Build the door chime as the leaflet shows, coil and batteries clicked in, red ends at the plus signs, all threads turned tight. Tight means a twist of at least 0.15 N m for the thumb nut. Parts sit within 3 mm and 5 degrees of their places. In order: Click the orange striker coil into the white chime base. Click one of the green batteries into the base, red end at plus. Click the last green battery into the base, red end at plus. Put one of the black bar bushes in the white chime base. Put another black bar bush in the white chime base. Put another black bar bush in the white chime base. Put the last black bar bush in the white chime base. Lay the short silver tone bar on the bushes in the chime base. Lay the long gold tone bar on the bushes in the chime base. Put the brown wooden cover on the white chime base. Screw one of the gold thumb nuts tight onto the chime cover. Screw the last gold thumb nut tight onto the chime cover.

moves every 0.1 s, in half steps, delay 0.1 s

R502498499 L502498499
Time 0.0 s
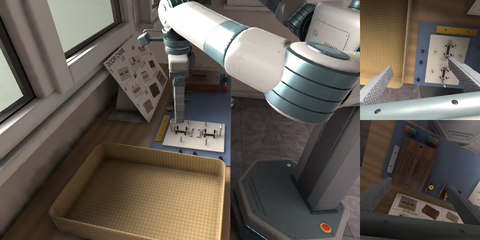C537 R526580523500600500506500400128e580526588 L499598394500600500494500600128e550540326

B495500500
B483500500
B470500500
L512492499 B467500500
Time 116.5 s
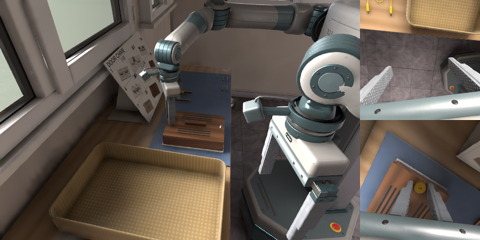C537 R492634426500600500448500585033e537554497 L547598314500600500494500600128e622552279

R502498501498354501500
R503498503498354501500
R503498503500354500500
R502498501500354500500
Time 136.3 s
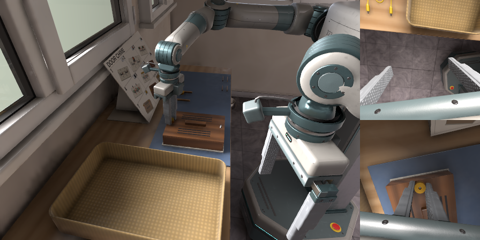C537 R492634426500600500573500568025e538552497 L547598314500600500494500600128e622552279

R502498501500648500500
R502498501500648500500
R502498501500624500500
R502498501500580500500
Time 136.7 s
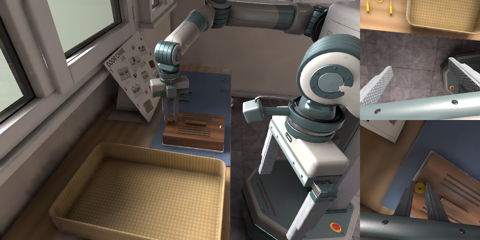C537 R492634426500600500600500503025e538551496 L547598314500600500494500600128e622552279

hold
hold
hold
hold
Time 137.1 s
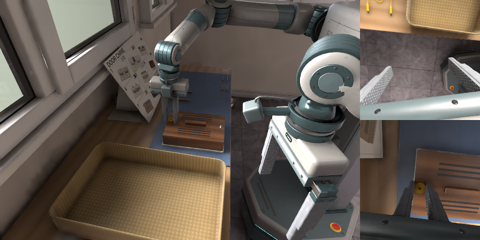C537 R492634426500600500598500478025e538550496 L547598314500600500494500600128e622552279

R502498501500500500510
R502498501500500500508
R501498504
R501498504
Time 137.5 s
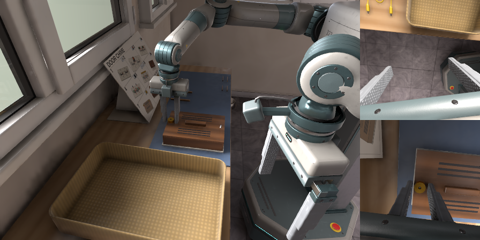C537 R492634426500600500598500478033e538550496 L548598314500600500494500600128e622552279

R501498504498492501500
R501498504498456501500
R502498501500412500500
R502498501500378500500
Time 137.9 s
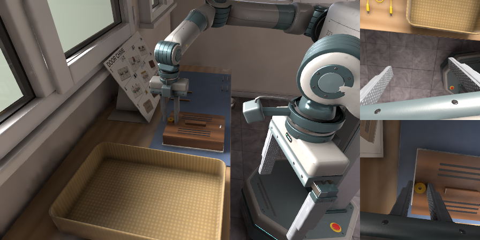C537 R492634426500600500599500490033e538551497 L548598314500600500494500600128e622552279

R502498501500362500500
R502498501500358500500
R501496504500356500500e499510496
R501498502499356502500
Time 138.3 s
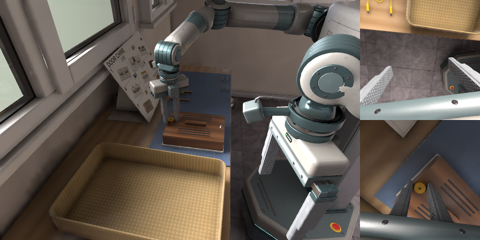C537 R492634426500600500580500560033e538553497 L547598314500600500494500600128e622551279

R502498501498356501500
R502500501498356501500
R502498501500356500500
R501498502500356500500
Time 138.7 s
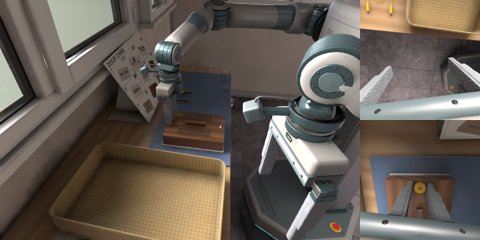C537 R492634426500600500502500600033e537554497 L547598314500600500494500600128e623551279

R502498501500356500500
R502498501500354500500
R503498503500354500500
R503498503498356501500
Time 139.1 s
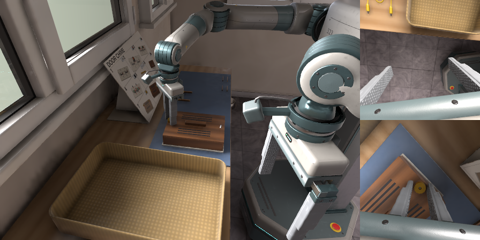C537 R492634426500600500429500570033e537556497 L547598314500600500494500600128e623551279

R502498501498356501500
R501498502498356501500
R501498502500356500500
R501498502500356500500
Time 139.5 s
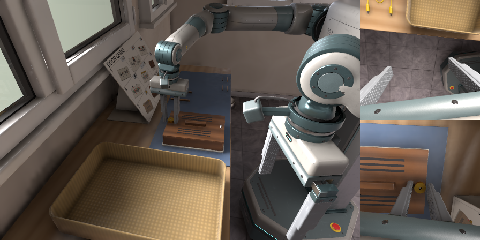C537 R492634426500600500400500508033e537558498 L547598314500600500494500600128e623551279

R502498501500362500500
R502498501500400500500
R503498503500444500500
hold
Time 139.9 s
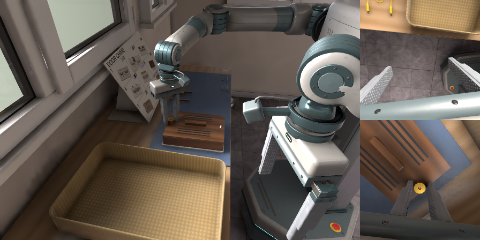C537 R492634426500600500420500440033e537558498 L547598314500600500494500600128e623551279

R503498503500494500467
hold
hold
hold
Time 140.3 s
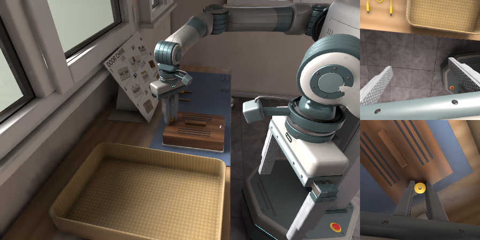C537 R492634426500600500421500438024e537558498 L547598314500600500494500600128e623551279

R502498501500508500500
R502498501500544500500
R502498501500588500500
R502498501500622500500e502490491
R502500501500638500500 Le496504501
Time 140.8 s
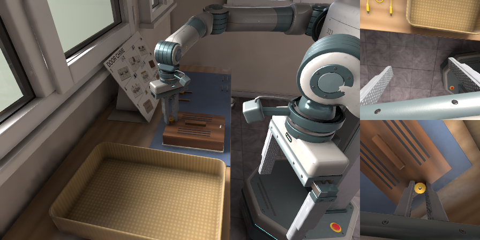C537 R492634426500600500407500462024e537558498 L547598314500600500494500600128e622551279

R502500501500642500500e499494490
R502500501500644500500
R502500501500644500500
R502502501500644500500
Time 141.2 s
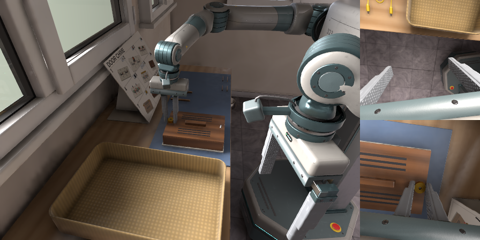C537 R492634426500600500408500539024e537556498 L547597314500600500494500600128e623550279

R501502502500644500500
R501502502500646500500
R501502502500646500500
R501502502500646500500
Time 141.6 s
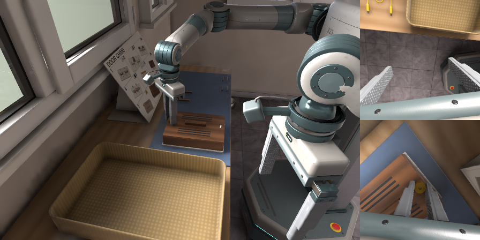C537 R492634426500600500474500597024e537556498 L548598314500600500494500600128e623550279

R501504502500644500500e501490489
R501504502500638500500
R501504502500600500500
hold
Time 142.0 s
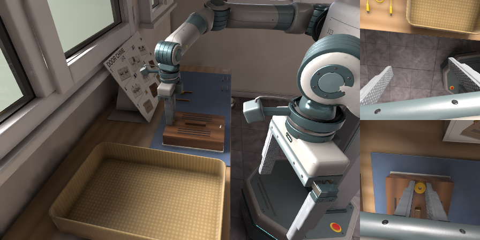C537 R492634426500600499541500591024e538553497 L548598314500600500494500600128e622551279

R501504502500524500500
hold
hold
hold
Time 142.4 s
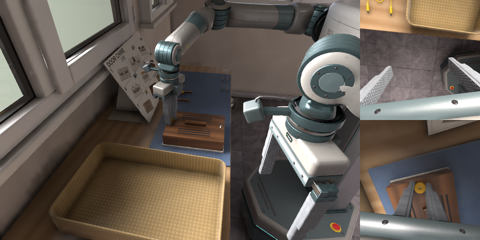C537 R492634426500600499555500584024e538553497 L548598314500600500494500600128e622551279

hold
R501500502
R501498502500502500513
hold
hold
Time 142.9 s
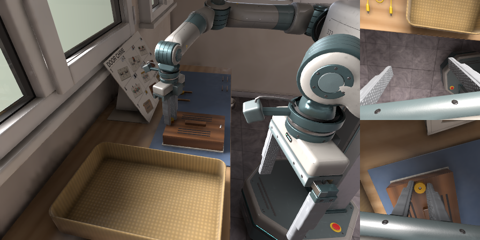C537 R491635426500600500556500583037e538553497 L547598314500600500494500600128e622551279

hold
hold
hold
hold
R503484503
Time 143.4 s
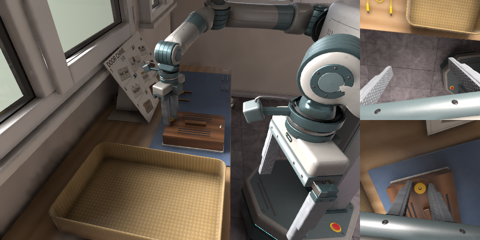C537 R492634426500600500556500583037e538553497 L548598314500600500494500600128e622551279

R503470503500498500500
R503450512500492500500
R506444523500482500500
R508456542500470500500
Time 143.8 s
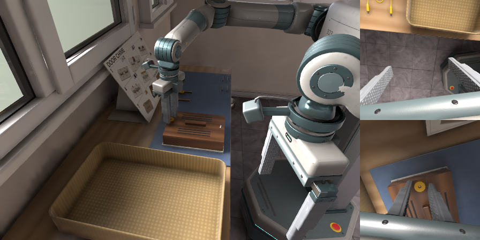C537 R492630427500600500554500584037e538549499 L547598314500600500494500600128e622551279

R510480557500460500497
R510500566500454500500
R511510570500450500500
R513512567500450500500
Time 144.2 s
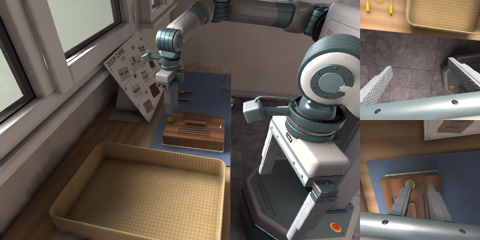C537 R493626435500600500534500594034e538548509 L547598314500600500494500600128e622551279

R513514567500450500500
R511514568500450500500
R511514570500450500500
R511514570500448500500
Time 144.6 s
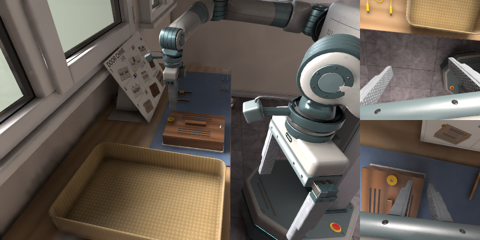C537 R495629447500600500503500600034e539550520 L548598314500600500494500600128e623551279

R513514569500448500500
R513514569500448500500
R513514569500450500500
R511514570500450500500
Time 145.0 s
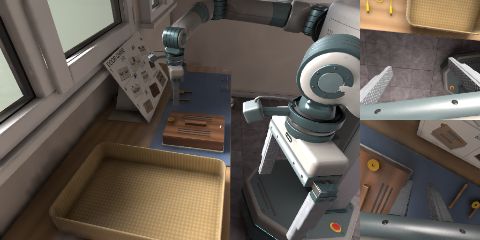C537 R496632457500600500477500597034e541552530 L547598314500600500494500600128e623551279

R511512570502450499500
R511512570502450499500
R513514569500450500500
R511514570500450500500
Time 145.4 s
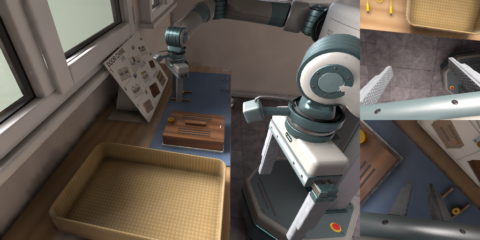C537 R498634469500600500448500586034e544553540 L547598314500600500494500600128e623551279

R511514570500450500500
R511514570500448500500
R513514567500448500500
R513514567500448500500e524504547
